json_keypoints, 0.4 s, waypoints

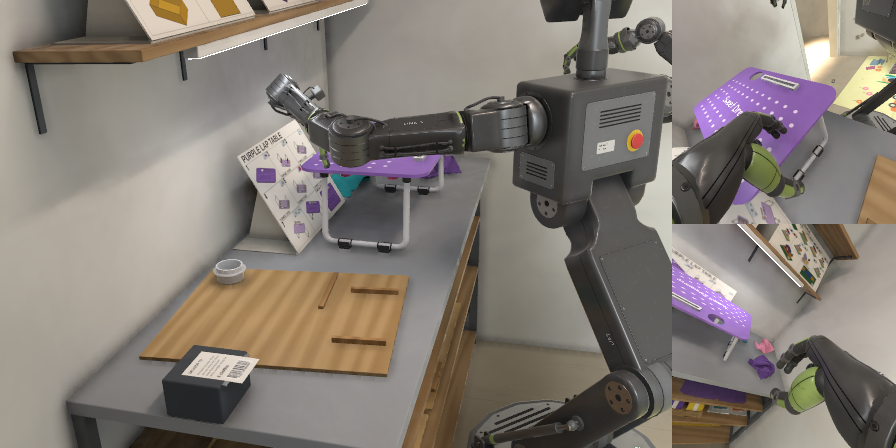R 397 -337 384, 41 23 -88, 77 43 47, 31, tips 15 24 124, 24 69 125, 6 69 125, -10 40 66, -21 39 59. L 421 412 262, -25 -11 -96, -29 96 -4, 78, tips 15 -1 124, 24 -93 125, 6 -93 125, -10 -40 66, -21 -39 60. Base. Camera -1077 1164 742, 84 -41 -36, -46 -89 -5
{"right": {"points": [348.2, -364.5, 489.9, 377.7, -348.1, 372.0, 416.8, -326.4, 395.6], "thumb": [14.9, 23.7, 124.0], "index": [23.8, 69.3, 125.4], "middle": [6.4, 69.4, 125.2], "ring": [-9.8, 39.9, 65.8], "little": [-21.2, 38.8, 59.3]}, "left": {"points": [450.9, 425.1, 376.9, 406.4, 458.4, 259.8, 434.6, 364.8, 263.4], "thumb": [15.1, -0.5, 124.2], "index": [23.6, -93.3, 125.3], "middle": [6.0, -93.4, 125.0], "ring": [-9.7, -40.2, 65.8], "little": [-21.3, -39.2, 59.6]}, "base": [0.0, 0.0, 0.000]}

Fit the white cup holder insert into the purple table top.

{"right": {"points": [348.0, -364.3, 489.9, 377.6, -347.8, 372.1, 416.5, -326.2, 395.6], "thumb": [15.0, 23.9, 124.0], "index": [23.8, 69.1, 125.4], "middle": [6.4, 69.4, 125.3], "ring": [-9.8, 39.8, 65.8], "little": [-20.9, 38.8, 59.3]}, "left": {"points": [443.0, 528.0, 343.2, 383.2, 552.9, 230.9, 447.1, 478.8, 223.3], "thumb": [15.1, 0.3, 124.3], "index": [23.5, -93.1, 125.3], "middle": [6.2, -93.6, 125.0], "ring": [-9.7, -40.2, 65.9], "little": [-20.8, -39.2, 58.9]}}
